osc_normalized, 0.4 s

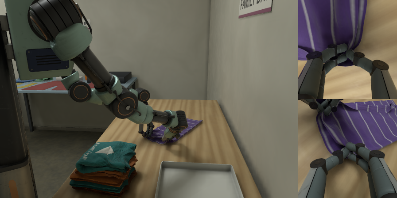R 577 38 38, 22 70 -67, 94 2 33, 0, tips 0 -4 144, 12 5 146, -12 7 146. L 517 163 15, 8 -3 -100, -92 -39 -6, 0, tips 0 6 140, 12 -8 144, -12 -8 143. Base. Camera -15 -889 565, 45 85 -28, 88 -47 -3

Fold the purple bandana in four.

[0.000, 0.000, 0.000, 0.000, 0.000, 0.000, 1.00, 0.000, 0.000, 0.000, 0.000, 0.000, 0.000, 0.000, 0.000, 0.000, 0.025, 0.011, -0.002, 0.012, -0.021, 0.000, 1.00, 0.000, -0.014, 0.001, 0.000, 0.012, 0.002, 0.000, 0.013, 0.002, 0.000, 0.000, 0.000]
